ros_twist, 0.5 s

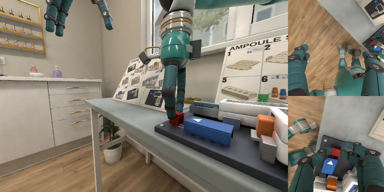R 387 -21 43, 0 0 -100, 95 -31 0, 24, tips 0 -18 145, 12 29 147, -12 17 147. L 407 205 241, 0 0 -100, 0 -100 0, 126, tips 0 75 145, 12 -74 147, -12 -74 147. Base. Camera 175 13 96, 98 14 -12, 14 -99 0

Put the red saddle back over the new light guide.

right_twist: {linear: {x: 0.002, y: -0.004, z: 0.053}, angular: {x: 0.02, y: 0.00, z: 0.00}}
right_gripper: {position: 0.009}
right_thumb: {thumb_x: 0.000, thumb_y: 0.000, thumb_z: 0.000}
right_index: {index_x: 0.000, index_y: 0.000, index_z: 0.000}
right_middle: {middle_x: 0.000, middle_y: 0.000, middle_z: 0.000}
left_twist: {linear: {x: 0.000, y: 0.000, z: 0.000}, angular: {x: 0.00, y: 0.00, z: 0.00}}
left_gripper: {position: 0.126}
left_thumb: {thumb_x: 0.000, thumb_y: 0.000, thumb_z: 0.000}
left_index: {index_x: 0.000, index_y: 0.000, index_z: 0.000}
left_middle: {middle_x: 0.000, middle_y: 0.000, middle_z: 0.000}
cmd_vel: {linear: {x: 0.000, y: 0.000}, angular: {z: 0.000}}
